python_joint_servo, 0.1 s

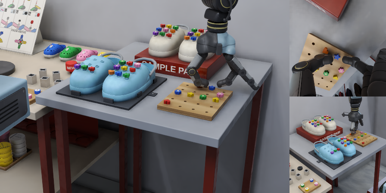R joints 15 56 -20 79 22 49 27, 765 -367 868, 0 0 -100, 36 -93 0, 24, tips 0 -25 158, 30 123 159, 0 23 160, -30 125 157. Torso joints 532. Camera -504 -618 1386, 86 32 -40, 36 -93 1
arm.servo_j([0.268, 0.974, -0.348, 1.384, 0.380, 0.848, 0.471])
arm.gripper.move(0.024)
arm.move_thumb(0.000, -0.025, 0.158)
arm.move_index(0.030, 0.123, 0.159)
arm.move_middle(0.000, 0.023, 0.160)
arm.move_ring(-0.030, 0.125, 0.157)
torso.move(0.532)

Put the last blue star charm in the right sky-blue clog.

arm.servo_j([0.270, 0.977, -0.347, 1.383, 0.381, 0.845, 0.469])
arm.move_index(0.030, 0.125, 0.156)
arm.move_ring(-0.030, 0.124, 0.157)
